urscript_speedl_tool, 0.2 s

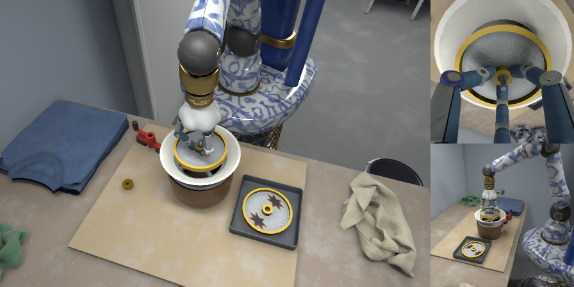R -17 527 440, 0 100 0, 99 0 -10, 21, tips 0 -18 145, 17 10 145, -15 9 145. Base. Camera 1507, 3 76 65, 100 -4 0

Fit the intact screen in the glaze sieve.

speedl(in_tool([0.000, 0.000, 0.124, 0.00, 0.00, 0.00]), a=5)
rq_move(245)
set_thumb([0.000, 0.000, 0.000])
set_index([0.000, 0.000, 0.000])
set_middle([0.000, 0.000, 0.000])
set_base([0.000, 0.000, 0.00])
